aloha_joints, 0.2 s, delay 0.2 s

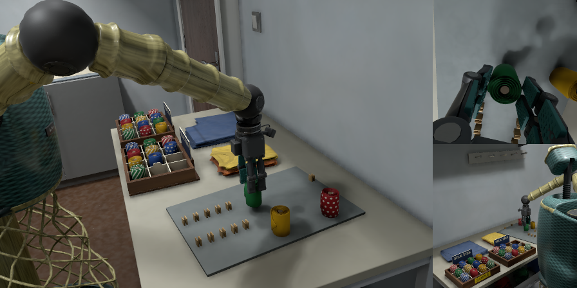R joints 119 31 43 96 115 60 32, 795 -185 104, 0 0 -100, 27 -96 0, 47. Torso joints 636. Base. Camera 721 -1089 630, -1 91 -41, 100 -3 -9
[2.080, 0.547, 0.754, 1.672, 2.004, 1.046, 0.555, 0.42, 0.636, 0.000, 0.000, 0.000]

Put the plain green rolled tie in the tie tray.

[2.186, 0.510, 0.800, 1.787, 2.053, 1.089, 0.674, 0.38, 0.636, 0.000, 0.000, 0.000]
